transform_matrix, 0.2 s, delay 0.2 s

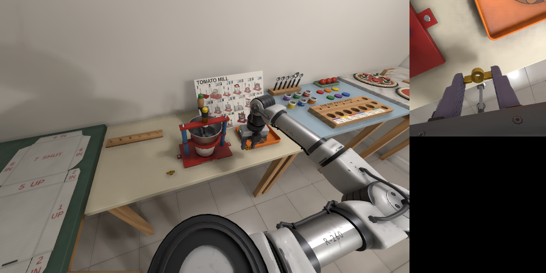R 676 -177 78, 0 0 -100, 16 -99 0, 37. Camera 251 4 568, 70 4 -71, 5 -100 0
matrix: 0.987 0.164 0.005 0.676 0.164 -0.987 0.003 -0.177 0.005 -0.003 -1.000 0.078; gripper: 0.037

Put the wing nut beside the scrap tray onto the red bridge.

matrix: 0.968 0.251 0.005 0.691 0.251 -0.968 0.004 -0.139 0.006 -0.002 -1.000 0.164; gripper: 0.027
